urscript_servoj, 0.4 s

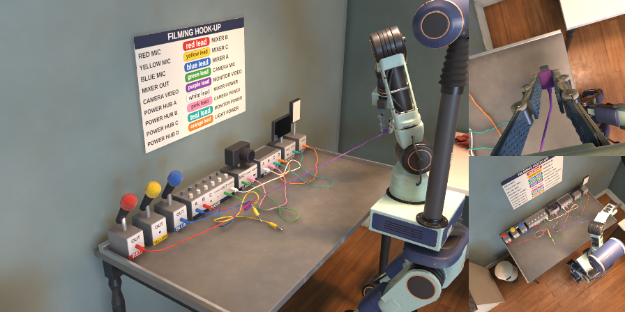R joints 147 -19 85 123 14 41 22, 257 -370 246, 2 -36 -93, -100 0 -2, 20. Torso joints 333. Base. Camera -370 1453 899, 57 -73 -39, -79 -61 -3
servoj([2.5633, -0.3292, 1.4861, 2.1382, 0.2490, 0.7081, 0.3827])
rq_move(219)
set_torso([0.333])
set_base([0.000, 0.000, 0.0000])

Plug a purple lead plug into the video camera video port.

servoj([2.5808, -0.3286, 1.4952, 2.1335, 0.2444, 0.6988, 0.3785])
rq_move(255)
set_base([0.000, 0.000, -0.0002])
